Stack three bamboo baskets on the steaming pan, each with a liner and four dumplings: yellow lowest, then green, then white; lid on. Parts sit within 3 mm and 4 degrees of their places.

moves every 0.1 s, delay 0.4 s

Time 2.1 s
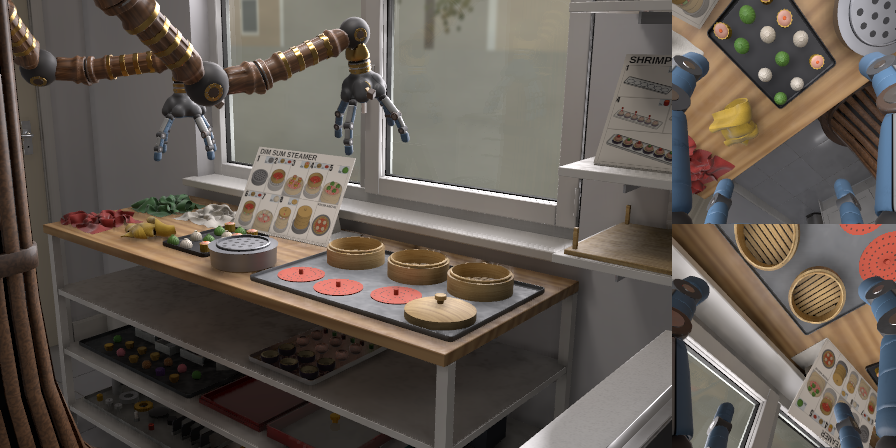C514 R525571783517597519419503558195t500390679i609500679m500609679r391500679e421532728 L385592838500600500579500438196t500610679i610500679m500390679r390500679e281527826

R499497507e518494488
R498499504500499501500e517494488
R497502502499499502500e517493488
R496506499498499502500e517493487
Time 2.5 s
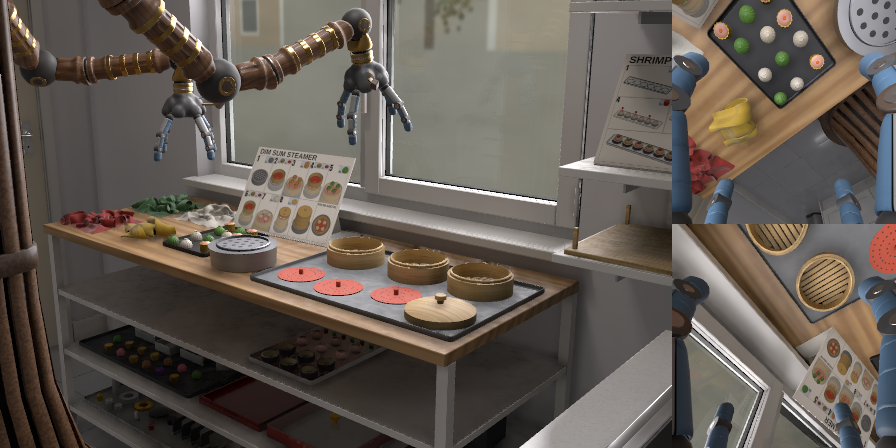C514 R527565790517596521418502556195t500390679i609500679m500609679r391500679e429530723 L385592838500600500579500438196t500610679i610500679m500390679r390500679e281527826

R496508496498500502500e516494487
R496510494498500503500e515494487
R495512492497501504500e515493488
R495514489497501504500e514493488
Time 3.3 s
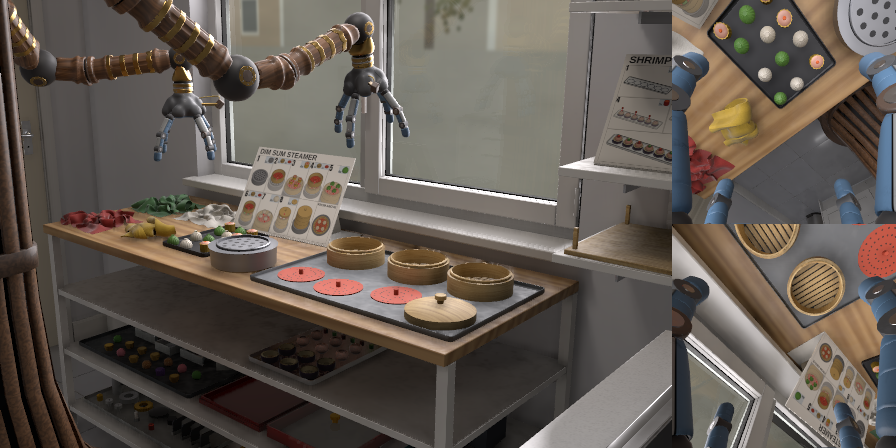C514 R525570790512598516417501556195t500390679i609500679m500609679r391500679e441528711 L385592838500600500579500438196t500610679i610500679m500390679r390500679e281527826

R496515484497502503500e509495491
R496514484496502503500e508495492
R496513485497502503500e508495494
R497511486497501503500e506494495
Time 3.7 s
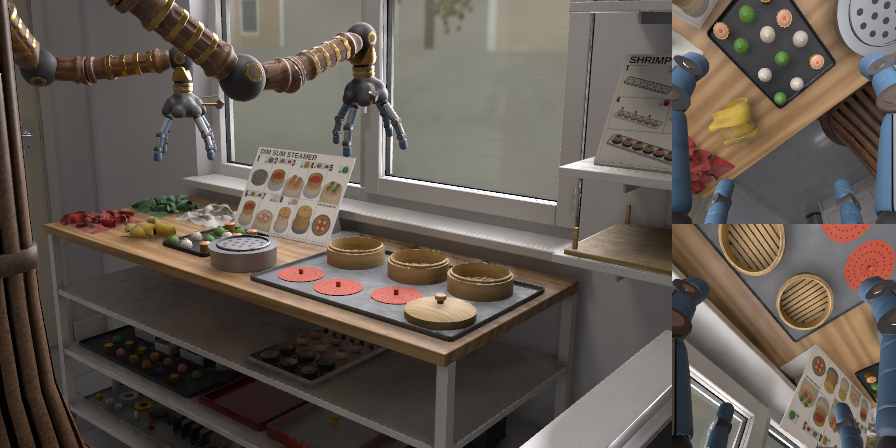C514 R523578784507599509418501558195t500390679i609500679m500609679r391500679e445527704 L385592838500600500579500438196t500610679i610500679m500390679r390500679e281527826

R496509488497501502500e506495497
R497507490498501502500e505495498
R497505492499501501500e504496500
R498503494499501501500e503495501
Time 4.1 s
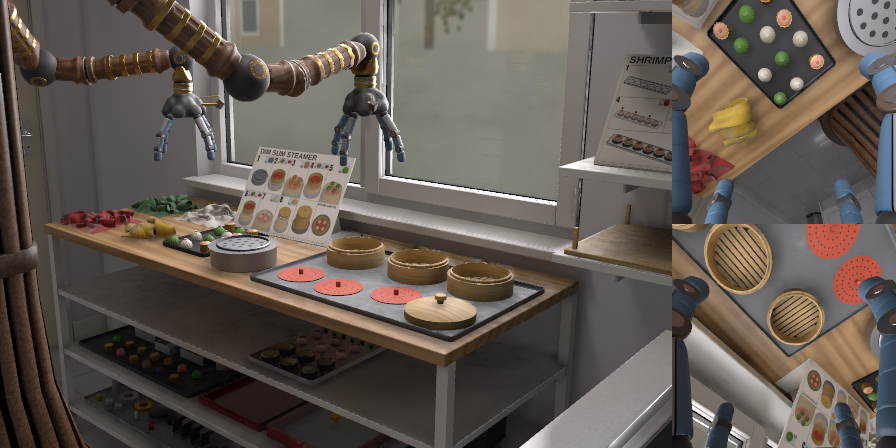C514 R522584778503600504420500560195t500390679i609500679m500609679r391500679e448527699 L385592838500600500579500438196t500610679i610500679m500390679r390500679e281527826

R497502496
hold
hold
hold
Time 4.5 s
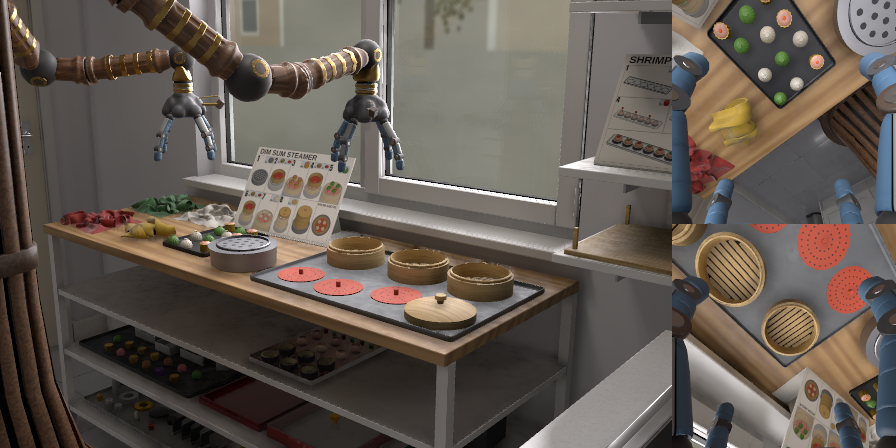C514 R521588773501600501421500561195t500390679i609500679m500609679r391500679e449527696 L385592838500600500579500438196t500610679i610500679m500390679r390500679e281527826

hold
hold
R497497499
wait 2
R498499499
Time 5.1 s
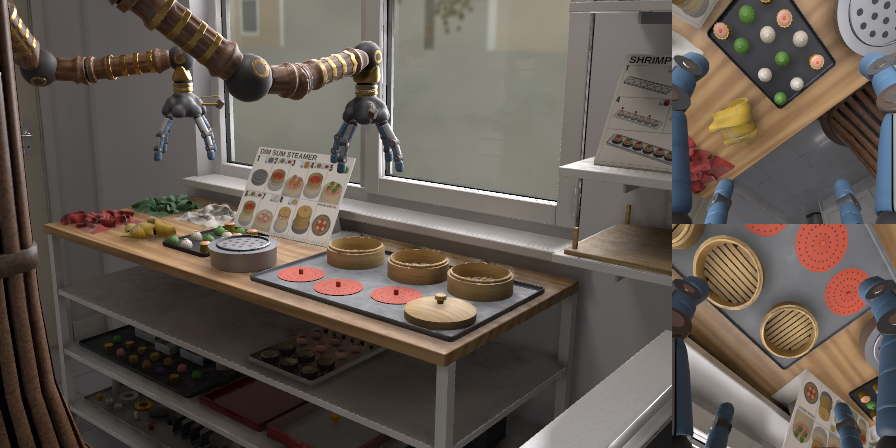C514 R521589772500600500421500562195t500390679i609500679m500609679r391500679e449527695 L385592838500600500579500438196t500610679i610500679m500390679r390500679e281527826

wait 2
B502495501
B505485504
B509472508
B512462511
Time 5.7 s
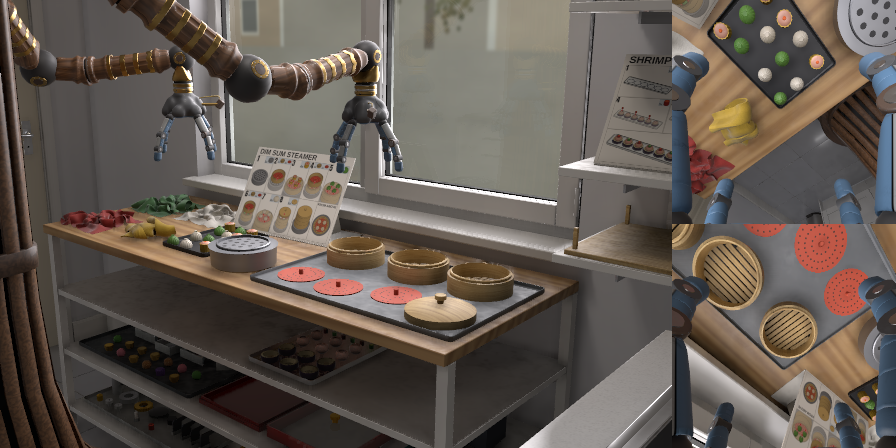C514 R520589772500600500421500562195t500390679i609500679m500609679r391500679e449527695 L385592838500600500579500438196t500610679i610500679m500390679r390500679e281527826

B515454513
B518448514
B519445515
B518445515
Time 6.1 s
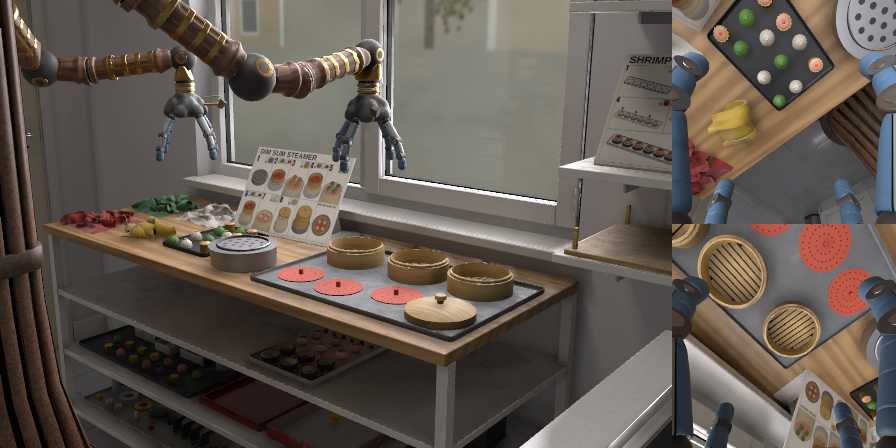C514 R524588773501600500421500561195t500390679i609500679m500609679r391500679e455527695 L387592838501600500579499439196t500610679i610500679m500390679r390500679e285527824

B517448515
B516454513
B514461511
B510470508
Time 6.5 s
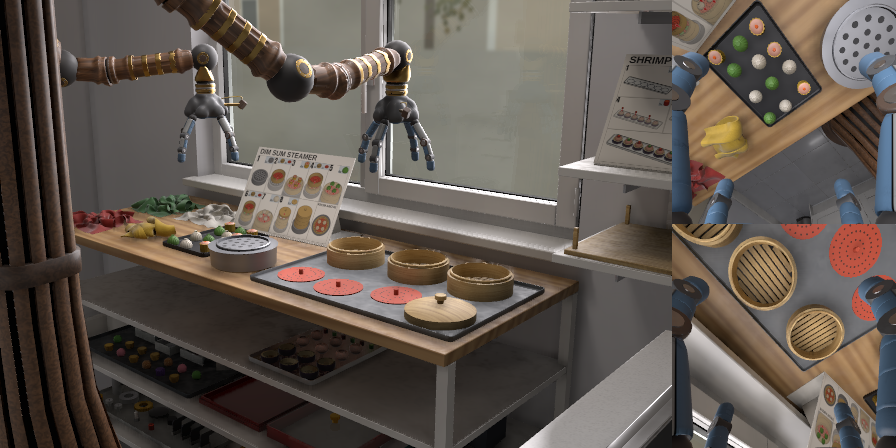C514 R544589774500600500418500557195t500390679i609500679m500609679r391500679e477527693 L405592833500600500582500443196t500610679i610500679m500390679r390500679e301527815

B506481506
B502492502
hold
hold
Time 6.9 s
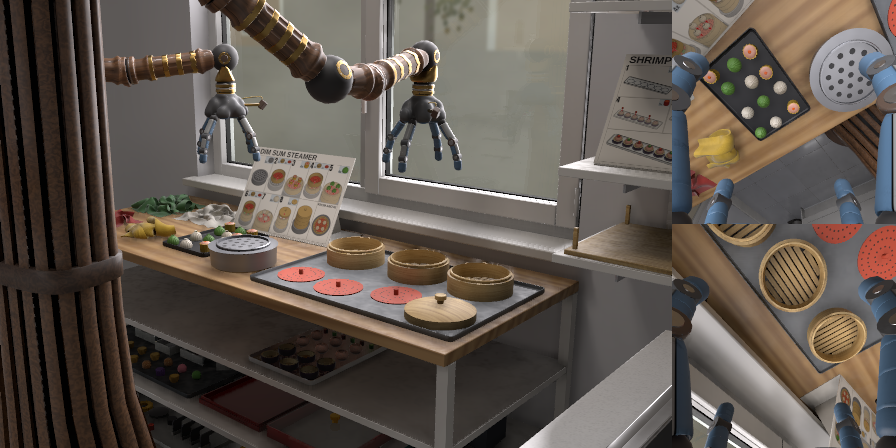C514 R561589776500600500416500554195t500390679i609500679m500609679r391500679e497527693 L420592829500600500584500446196t500610679i610500679m500390679r390500679e316527808

hold
hold
hold
hold
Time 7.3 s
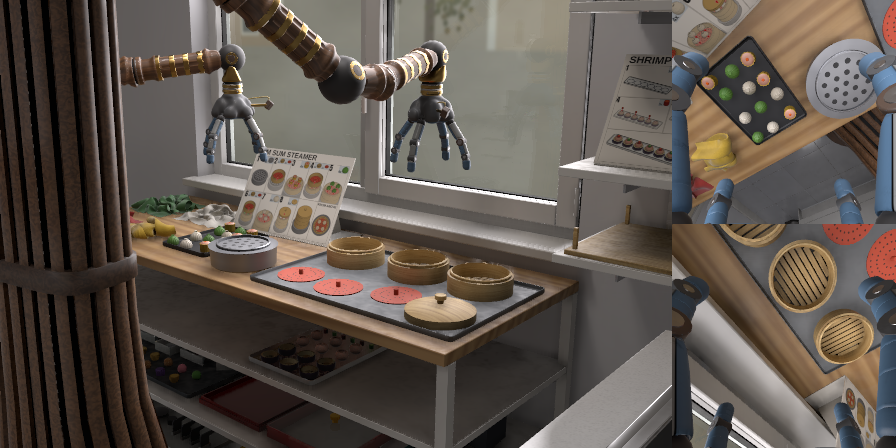C514 R564589777500600500415500553195t500390679i609500679m500609679r391500679e501528692 L423592829500600500585500447196t500610679i610500679m500390679r390500679e320528806

hold
hold
hold
hold
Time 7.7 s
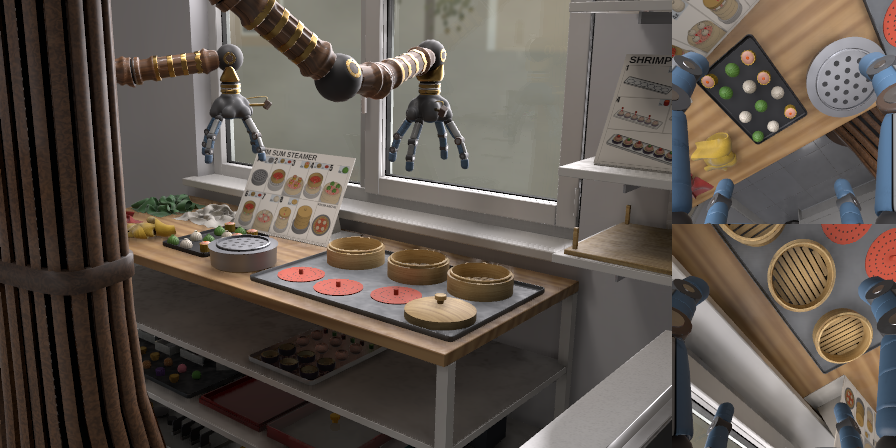C514 R564589777500600500415500553195t500390679i609500679m500609679r391500679e501527693 L422592829500600500585500447196t500610679i610500679m500390679r390500679e320527806

R498502499e501499505 L499502500e504502501
R499507499e501504505 L499508499e504507501
R499514500e502510505 L499514499e503513501
R499518500e502515505 L499519500e503518501
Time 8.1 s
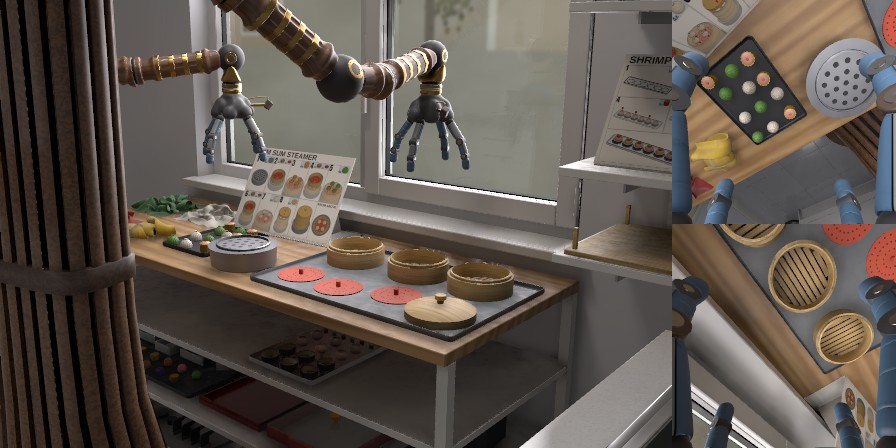C514 R564589777500600500415500553195t500390679i609500679m500609679r391500679e502527693 L423592828500600500585500447196t500610679i610500679m500390679r390500679e320527806

R499523499e501518505 L499523500e504521500
R498525499e500519505 L499525499e504522499
R498522499e500518504 L499523499e503521500
R498519499e501517504 L498520499e503520501
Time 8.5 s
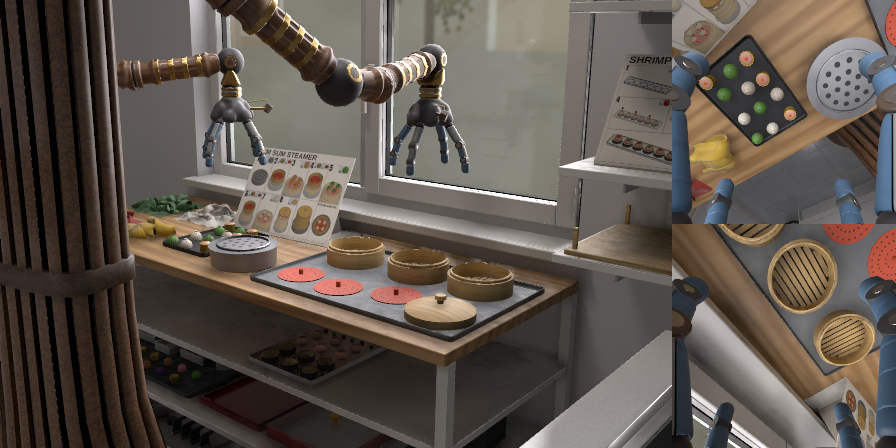C514 R564592777500600500415500553195t500390679i609500679m500609679r391500679e501531693 L423595828500600500585500447196t500610679i610500679m500390679r390500679e320531806

R499518499e501516504 L498519499e503519501
R499518499e501516505 L499518499e503518501
R499518499e501516505 L499519499e503519501
R498518500e502516504 L499518499e503519501
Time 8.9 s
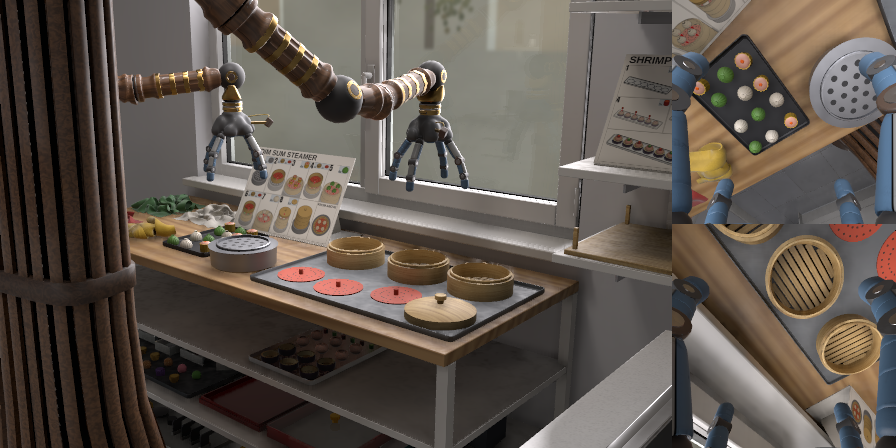C514 R564603777500600500415500553195t500390679i609500679m500609679r391500679e501540693 L423606829500600500585500447196t500610679i610500679m500390679r390500679e321541805

R498518500e502517504 L498519499e503519501
R499518499e501517505 L499519499e503519501
R499519499e501517505 L499519500e503519501
R498520499e501517504 L499520500e503519501
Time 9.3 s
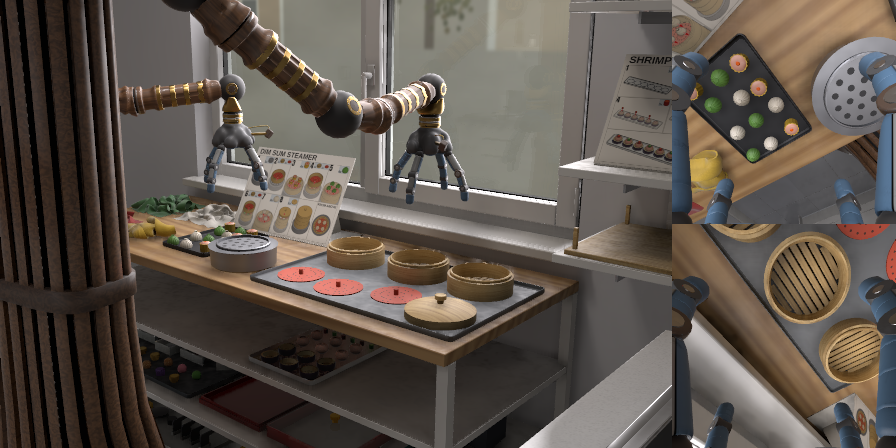C514 R564613777500600500415500553195t500390679i609500679m500609679r391500679e501551693 L423616829500600500585500447196t500610679i610500679m500390679r390500679e321552805

R498519499e501517504 L498520499e503519501
R499519499e501517504 L498520499e503519501
R499518499e501517505 L499519499e503519501
R499517500e502516504 L499518500e503519501
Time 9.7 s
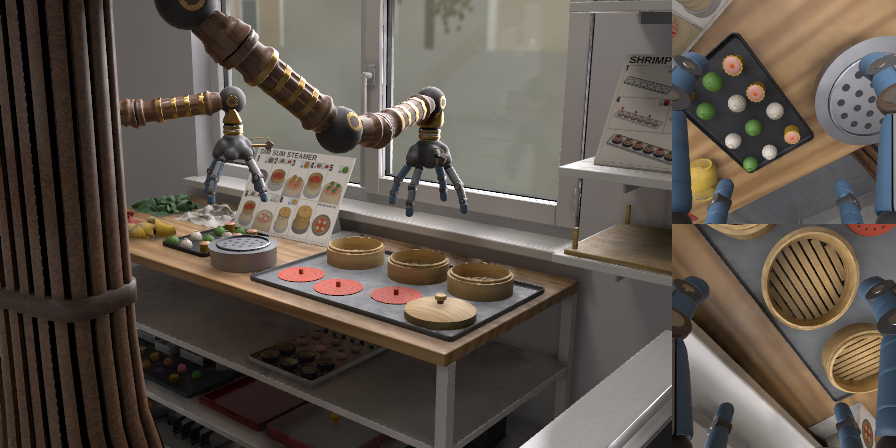C514 R564621777500600500415500553195t500390679i609500679m500609679r391500679e501558693 L423623828500600500585500447196t500610679i610500679m500390679r390500679e321558805

R498513500e503516504 L499513500e503517503
R499507499e502510504 L499508499e503511503
R499502499
hold
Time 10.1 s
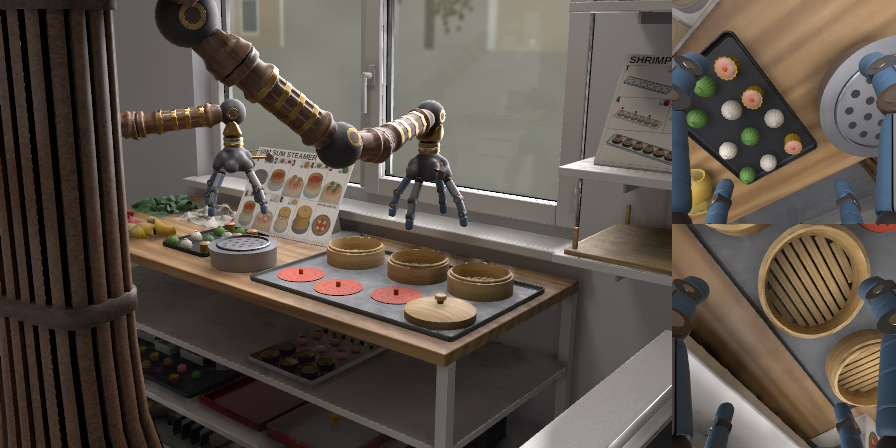C514 R564630777500600500415500553195t500390679i609500679m500609679r391500679e501567693 L423633828500600500585500447196t500610679i610500679m500390679r390500679e321567805

hold
hold
L499500500
Li501500500r499500500
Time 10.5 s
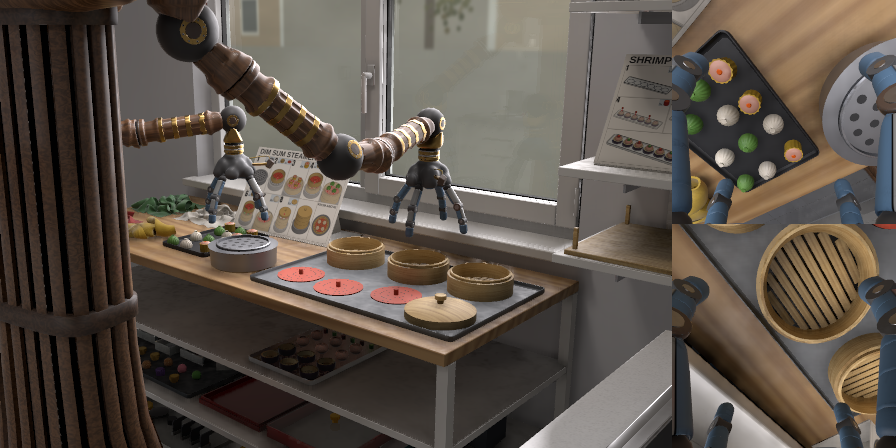C514 R564634777500600500415500553195t500390679i609500679m500609679r391500679e502572693 L423637828500600500585500447196t500610679i610500679m500390679r390500679e321572806

Li508500497r492500497
Li517500492r483500492
Li523500488r477500488
Li527500483r473500483
hold
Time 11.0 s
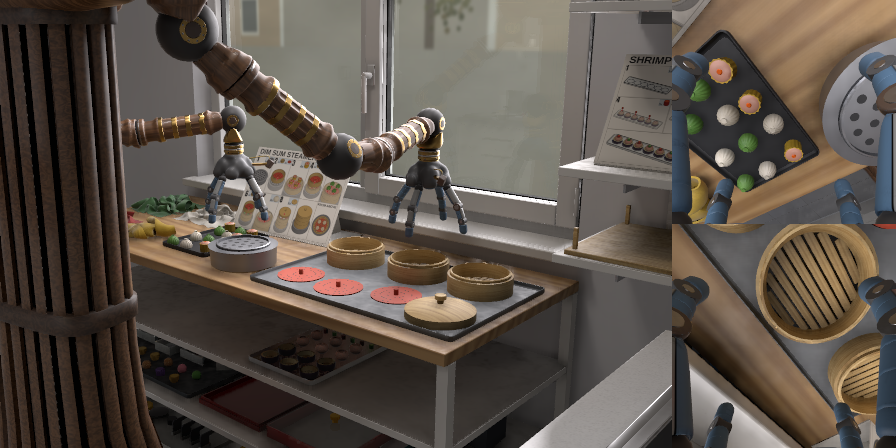C514 R564634777500600500415500553195t500390679i609500679m500609679r391500679e502572693 L423637828500600500585500447196t500610679i610500679m500390679r390500679e321572806

Li513500490r487500490
hold
hold
R489501502500499500500t500504500i496500500m500496500r504500500 L498490501t500496500m500504500
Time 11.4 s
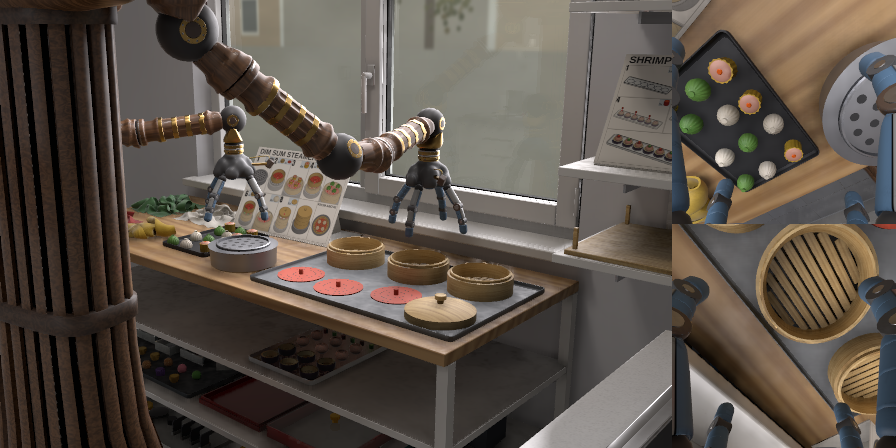C514 R564634777500600500415500553195t500390679i609500679m500609679r391500679e502572693 L423637828500600500585500447196t500610679i637500665m500390679r363500665e321572806

R478504505500498500500t500505500i495500500m500495500r505500500 L497481505t500491500m500510500
R466507509500497500500 L495481513t500488500m500512500
R457509512500496500500t500502500i499500500m500499500r501500500 L493488520500501500500t500490500m500511500
R453511514500496500500t500501501i497500501m500497501r503500501 L493498524500504500500t500493500m500511500
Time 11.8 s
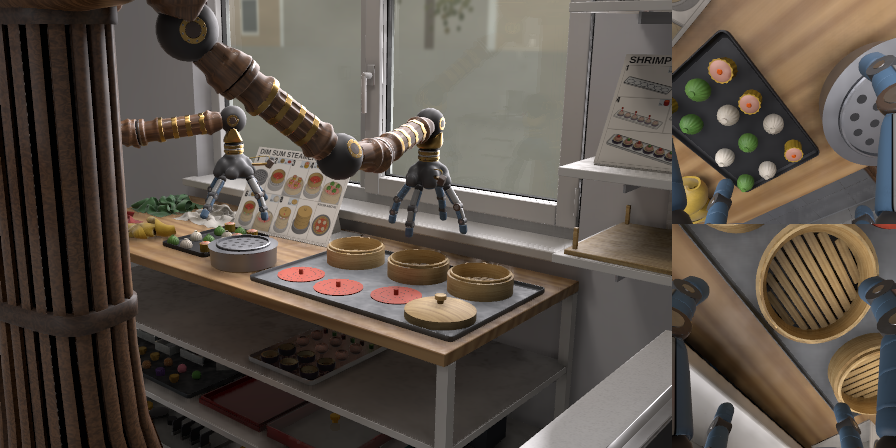C514 R564634777500600500415500553195t500390679i609500679m500609679r391500679e501573693 L423636828500600500585500447196t500610679i645500658m500390679r355500658e321572806

R452512513500496500500t500500499i498500500m500498500r502500500 L493504524500508500500t500495500m500511500
R452512513500496500500t500501500 L494506519500512500500t500495500m500511500e499489508
R452511513500496500500t500501500i498500500m500498500r502500500 L495506514501516499500t500494500m500511500e498489508
R453510513500496500500i499500500m500499500r501500500 L496506512501517499500t500493500m500511500
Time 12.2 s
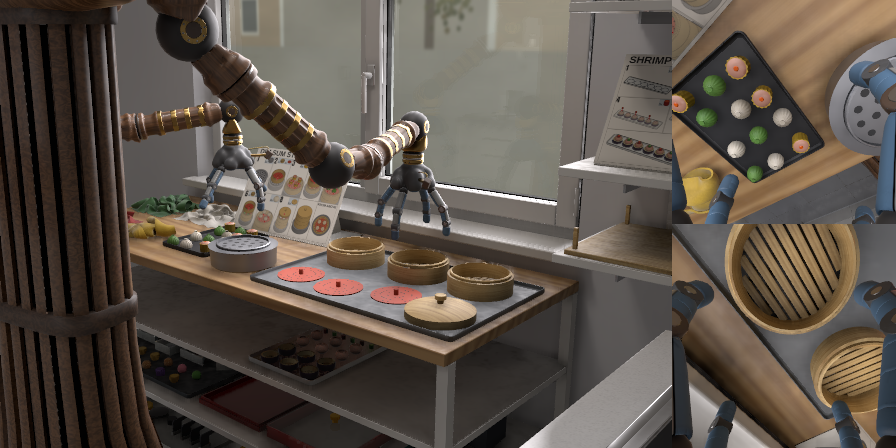C514 R549638782500600500413500549189t500396679i605500679m500605679r395500679e493580692 L421630835500600500584500446173t500596679i645500658m500404679r355500658e320568809

R455510512500496501500t500503501i497500501m500497501r503500501 L496507511501517499500t500492500m500511500
R464509509500496501500t500501499i501500499m500501499r499500499 L496506512501517499500t500492500m500512500
R475506507t500500499 L496506512501517499500t500492500m500512500
R487503503i502500499m500502499r498500499 L496507511500517499500t500492500m500512500
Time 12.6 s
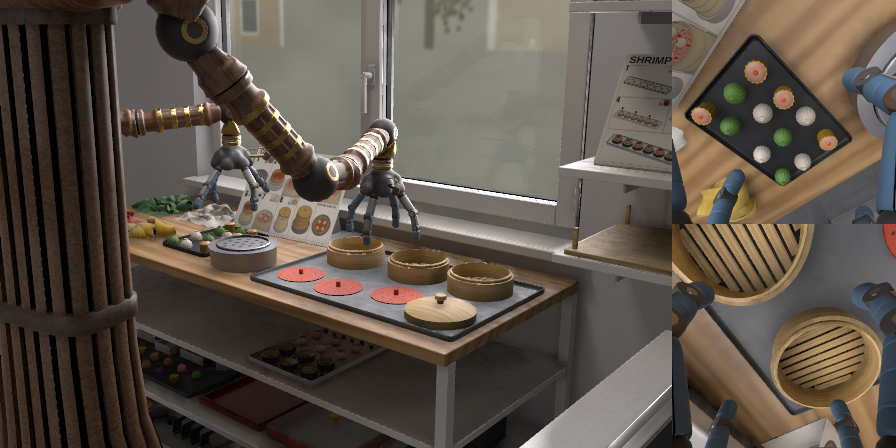C514 R531642787501600500410500544186t500396679i602500679m500602679r398500679e486586692 L419632843500600500574500432156t500591679i645500658m500416679r355500658e319565812

R496500500 L497507511500517499500t500492500m500512500e502491506
L497506511501517499500t500492500m500512500
R500499499 L496506512501517500500t500492500m500512500
L496507511500517500500t500489500m500512500
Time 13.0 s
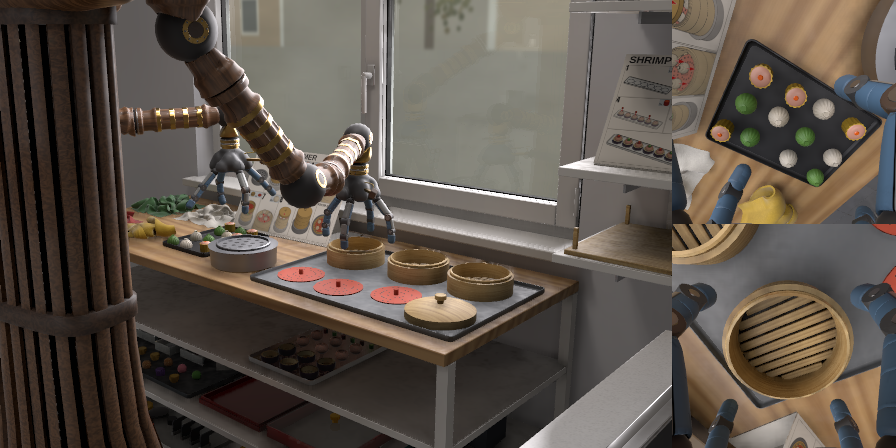C514 R514646792500600500408500540185t500398679i602500679m500602679r398500679e480590694 L418636849502600501550500414129t500580679i645500658m500431679r355500658e318562813

L496507511500517499500t500488500m500513500
L497507511501516499500t500488500m500513500
L496507512501516499500t500487500m500513500e505493504
L497506511500517499500t500487500m500513500e506492505
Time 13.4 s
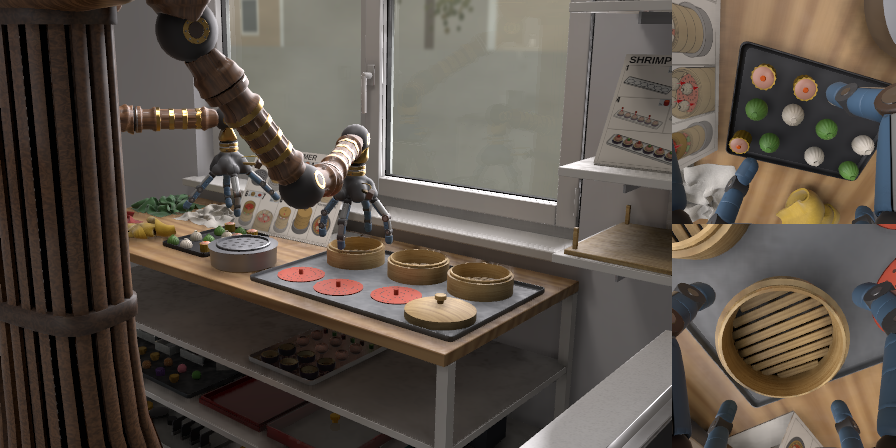C514 R514647792500600500408500540186t500397678i602500679m500602679r398500679e480590694 L416640854502600500526500403105t500570679i645500658m500445679r355500658e318559815

L496506511500517499500t500487500m500506500e507494504
L496507512500517499500t500487500m500506500
L496508515500515499500t500487500
L494512523500509500500t500498499m500504499
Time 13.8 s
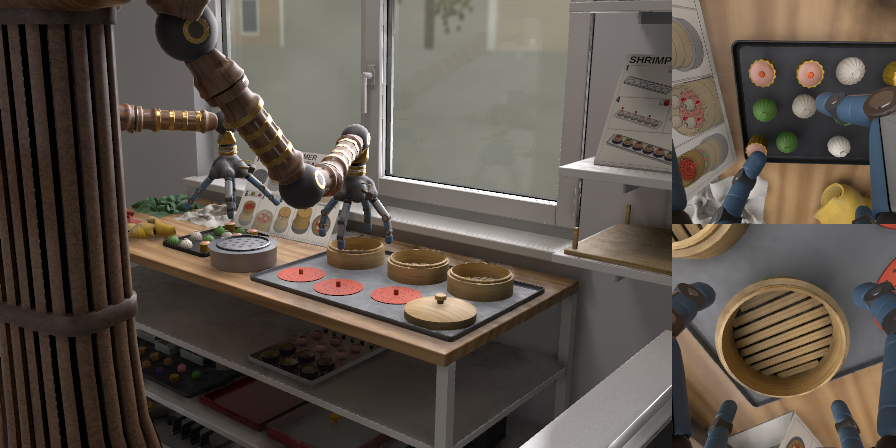C514 R514646792500600500408500540186t500397678i602500679m500602679r398500679e480590694 L415643859503600500504500400079t500556679i645500658m500458679r355500658e318557816

L491515531501503500500t500498499i497500503m500505498r503500503
L491512531t500495500i501500500m500500499r499500500
L493507524t500495499i499500501m500502499r502500501
L496501512i498500501r502500502
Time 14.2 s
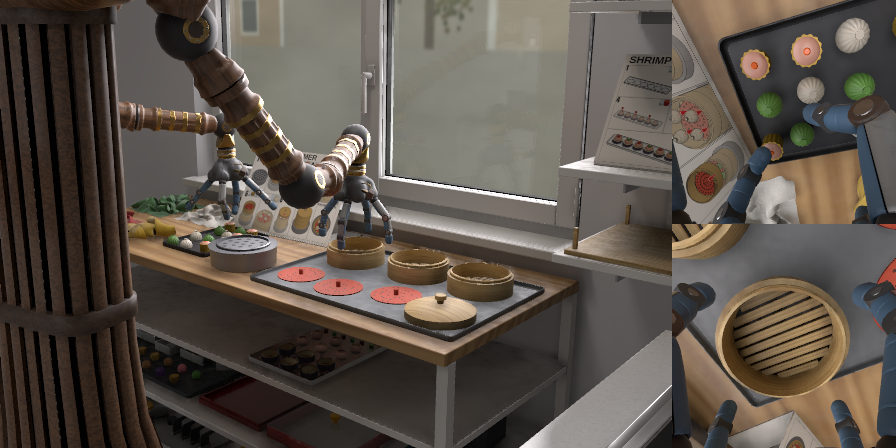C514 R514646792500600500408500540186t500397678i602500679m500602679r398500679e480590694 L414646865504600498478499402054t500540679i645500658m500466679r355500658e320555817

L498499502t500498500i501500499m500499501r499500499
Lt500498500i502500498m500501500r497500497
Li502500498r499500499
L500499499500500500500t500500501i505500496m500498500r496500496
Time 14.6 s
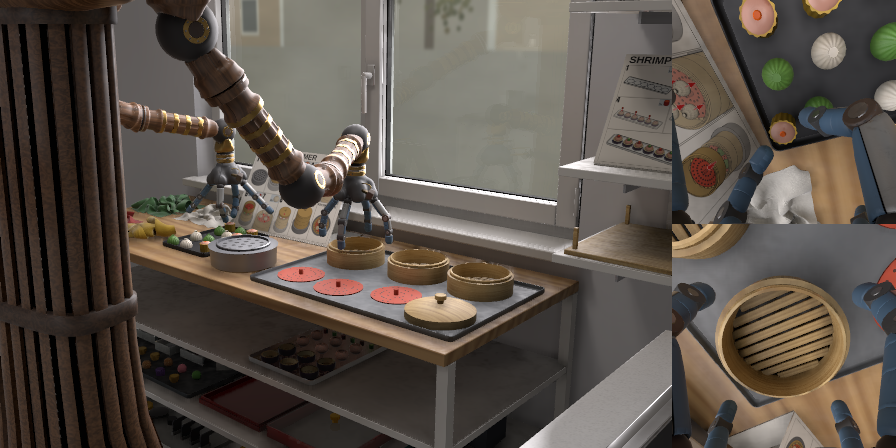C514 R514647792500600500408500540186t500397678i602500679m500602679r398500679e480590694 L411652878504600498475499403046t500535679i645500659m500469678r355500659e327554818

Lt500500501r495500496
R501500499 Li505500496
Li504500496r495500496
Li502500498r498500498
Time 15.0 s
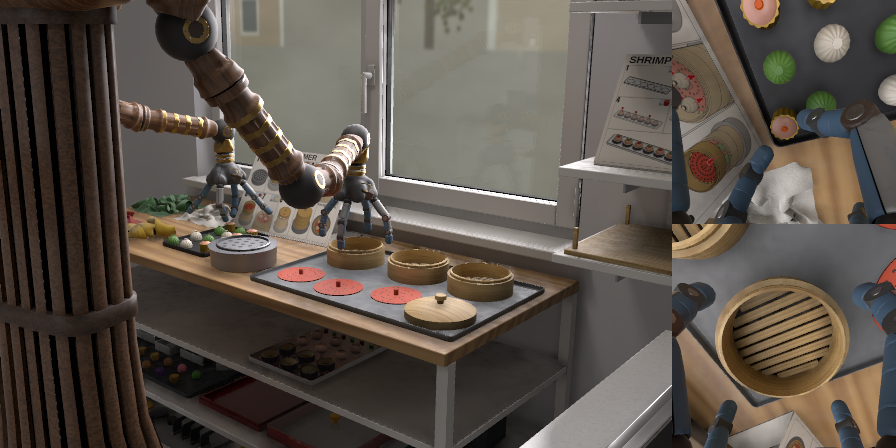C514 R514646792500600500408500540186t500397678i602500679m500602679r398500679e480590694 L410652879504600499476500403044t500533678i642500662m500469678r359500662e326554818

R500499499
hold
Lr498500498
R500503499
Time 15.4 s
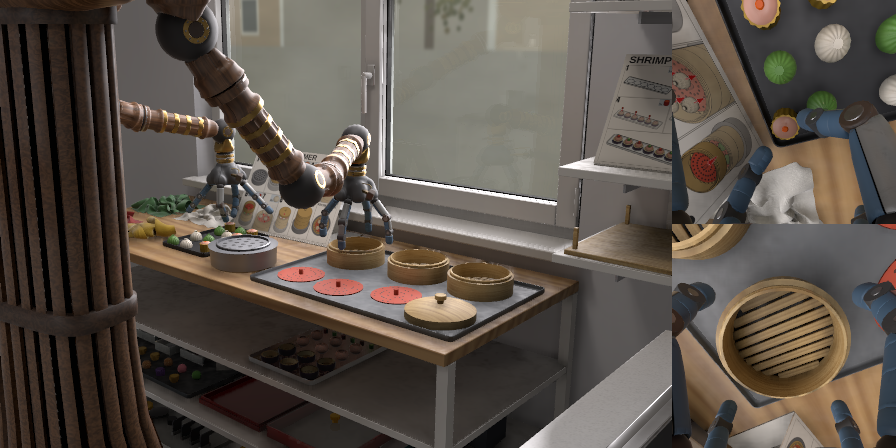C514 R514647792500600500408500540186t500397678i602500679m500602679r398500679e480590694 L410652879504600499476500403046t500533679i645500659m500467678r354500658e327554818

R500509498
R500515498500499500500
R500519499
R500520499
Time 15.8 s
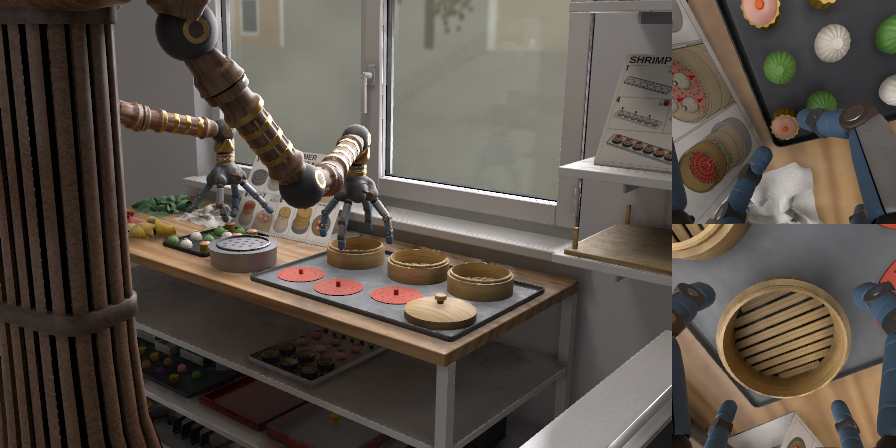C514 R514647792500600500408500540186t500397678i602500679m500602679r398500679e480590694 L410652879504600499476500403046t500533679i646500657m500467678r356500659e327554818

R500516498
R500511499
R499506499
R499502499
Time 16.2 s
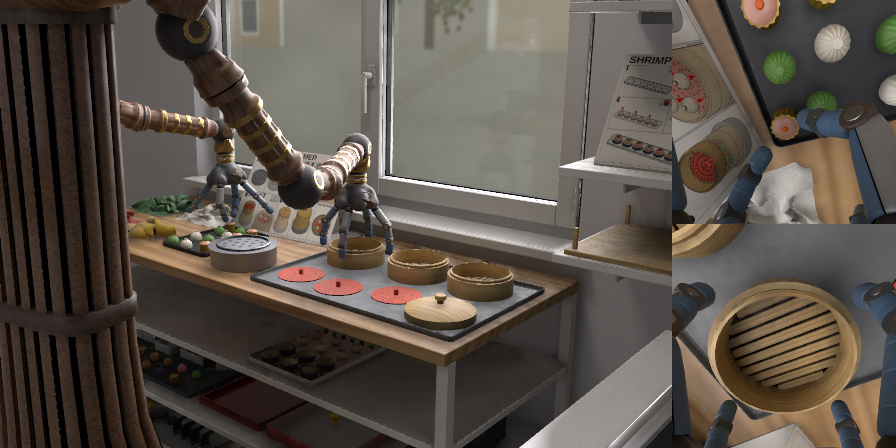C514 R515654792500600500408500539186t500397678i602500679m500602679r398500679e479590694 L410652879504600499476500403046t500533679i646500657m500467678r356500659e327554818

hold
Rt500504500i497500500m500497500r503500500
Rt500507500i495500500m500495500r505500500
Ri495500500m500495500r505500500
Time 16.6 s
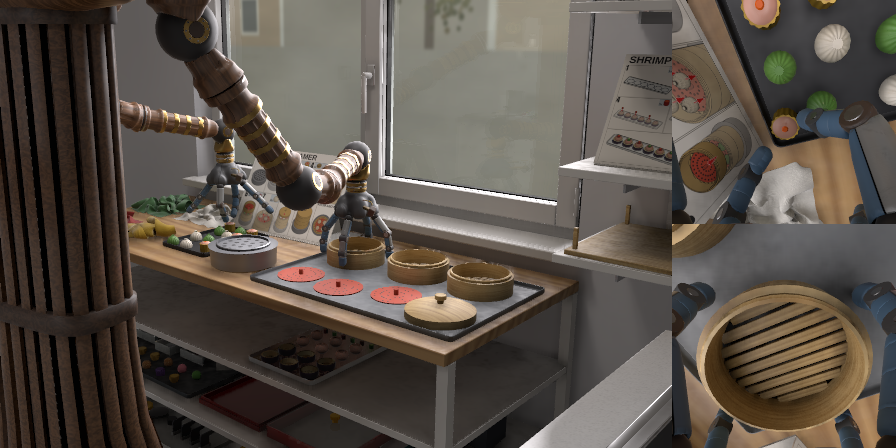C514 R515659792500600500408500539186t500397678i602500679m500602679r398500679e478591694 L410652879504600499476500403046t500533679i646500657m500467678r356500659e327554818

Ri495500500m500495500r505500500
Ri495500500m500495500r505500500
Rt500501500i495500500m500495500r505500500
Rt500502500i495500500m500495500r505500500
Rt500503500i499500500m500500501r501500500
Rt500504500m500501500
Rt500501501i496500501m500496501r504500501
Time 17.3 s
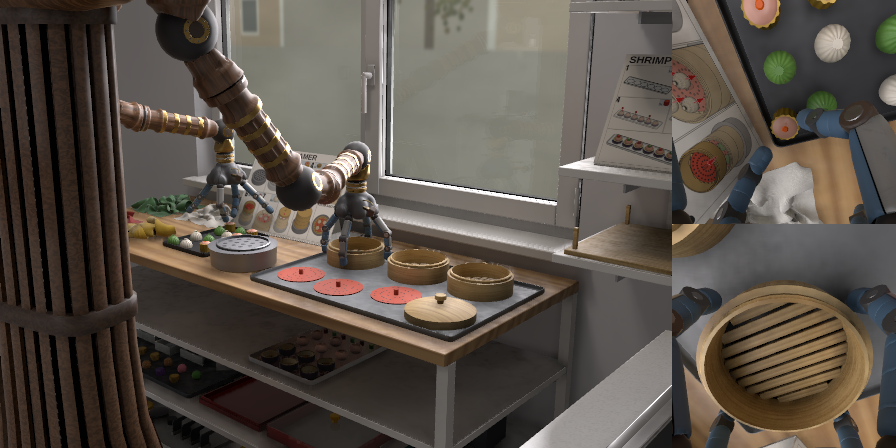C514 R515659792500600500408500539171t500404679i594500679m500595679r406500679e478591694 L410652879504600499476500403046t500533679i646500657m500467678r356500659e327554818

Rt500503501i490500501m500490501r510500501
hold
R500498499
R499490499500502500500t500504501
R498480499500504500500m500493501
R489475498500509500500
R479474498500514500500
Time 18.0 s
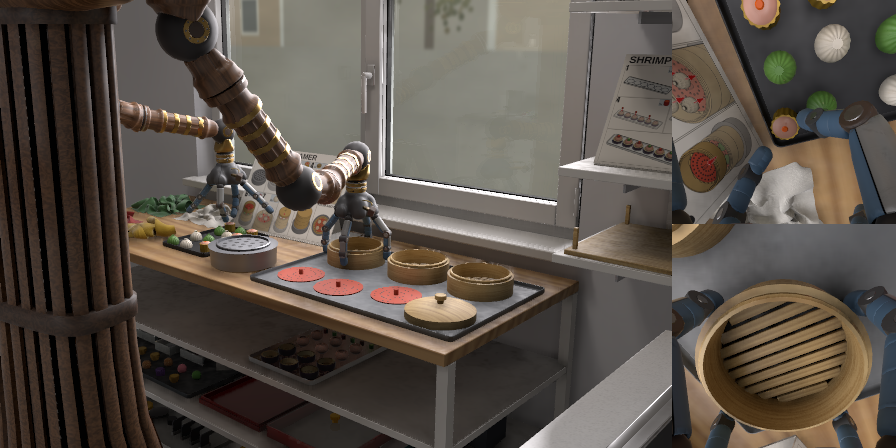C514 R515659792500600500408500539166t500406679i592500679m500592679r408499679e478591694 L410652879504600499476500403046t500533679i646500657m500467678r356500659e327554818

R471477498500517500500
R468481498500518500500
R465486498499518500500
R465488499499518500500
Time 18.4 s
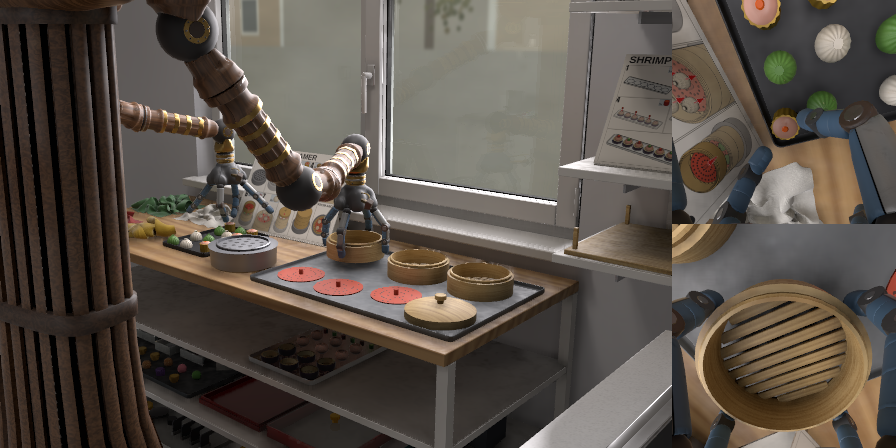C514 R512651792500600500412500548166t500407679i592500679m500592679r408499679e476592693 L410652879504600499476500403046t500533679i646500657m500467678r356500659e327554818

R465490498500518501500e488505502
R464492497500517501500
R463493497500517500500
R464493498500517500500
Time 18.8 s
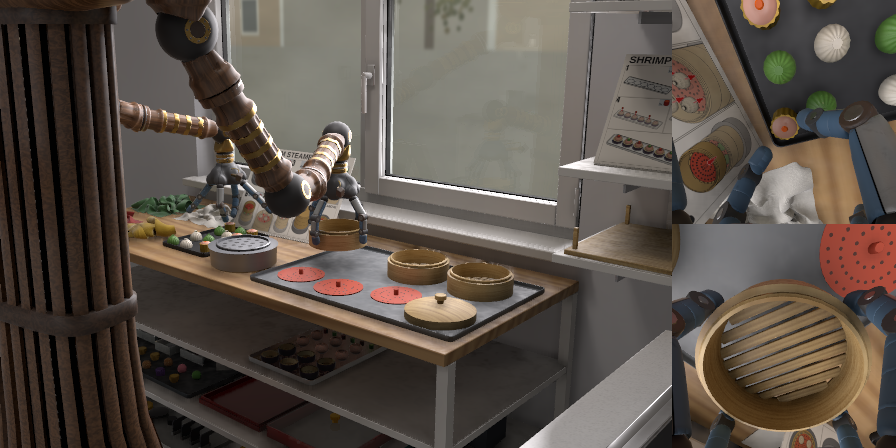C514 R499644792501600500427500568166t500407679i592500679m500592679r408499679e470596693 L410652879504600499476500403046t500533679i646500657m500467678r356500659e327554818

R464494498500517501500
R464495498499518501500
R463496498499518500500
R463496498500517500500
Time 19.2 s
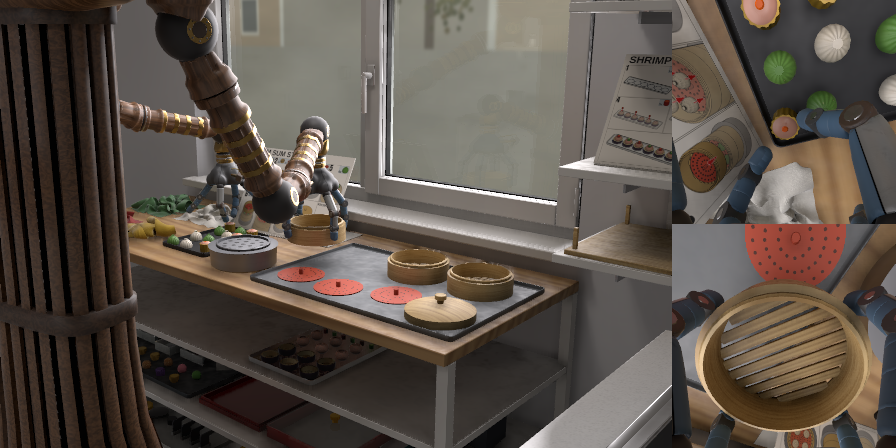C514 R484640791501600500448500585166t500407679i592500679m500592679r408499679e463599692 L410652879504600499476500403046t500533679i646500657m500467678r356500659e327554818

R463498497500517501500e496502500
R464498497500518501500e505499500
R465499497500518500500e504498501
R465500498500517500500e499499502
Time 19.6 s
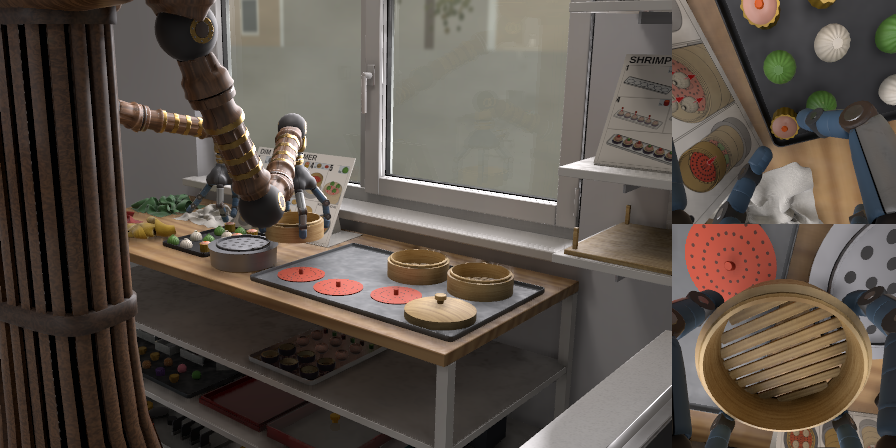C514 R466638791501600500476501597166t500407679i592500679m500592679r408499679e453602693 L410652879504600499476500403046t500533679i646500657m500467678r356500659e327554818

R464502498500517501500e494500503
R464502497500517501500e490502503
R468503497500516501500e489502503
R474503498501513501500e491502502
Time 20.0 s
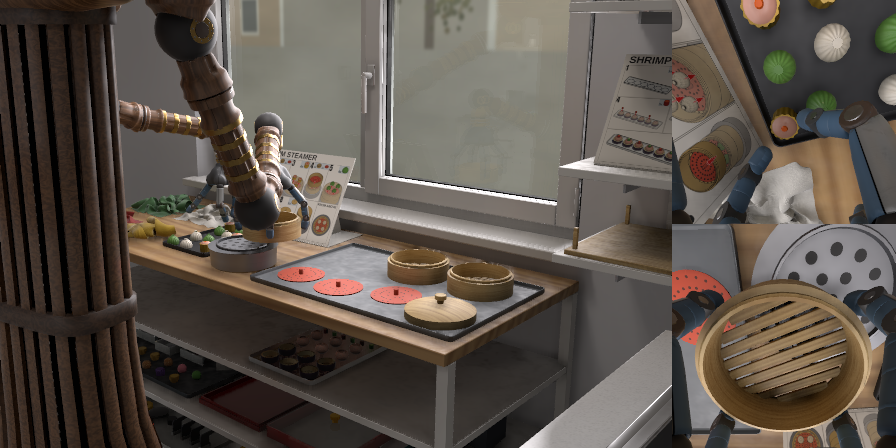C514 R452638790501600500500500600166t500407679i592500679m500592679r408499679e453603692 L410652879504600499476500403046t500533679i646500657m500467678r356500659e327554818

R485502498501507500500
R495500498500502500500t500503500i491499501m499492501r508500501
hold
hold
